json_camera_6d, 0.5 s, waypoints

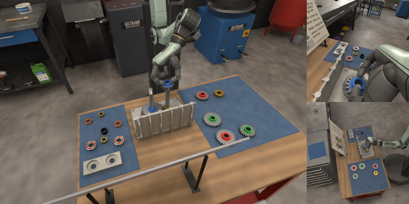R 58 -77 730, 15 92 36, -98 20 -10, 14, tips 23 33 130, 24 77 131, 8 54 76, -14 51 68. Base. Camera 666, -6 -71 -70
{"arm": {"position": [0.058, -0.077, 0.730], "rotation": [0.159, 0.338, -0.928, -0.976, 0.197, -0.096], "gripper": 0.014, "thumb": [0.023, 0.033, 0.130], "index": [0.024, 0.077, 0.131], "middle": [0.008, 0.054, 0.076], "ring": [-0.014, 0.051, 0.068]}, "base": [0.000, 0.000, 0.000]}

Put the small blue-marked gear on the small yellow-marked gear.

{"arm": {"position": [0.062, -0.028, 0.781], "rotation": [0.085, 0.346, -0.934, -0.989, 0.140, -0.039], "gripper": 0.000, "thumb": [0.023, 0.045, 0.123], "index": [0.026, 0.062, 0.124], "middle": [0.008, 0.053, 0.076], "ring": [-0.014, 0.051, 0.068]}, "base": [0.000, 0.000, 0.000]}
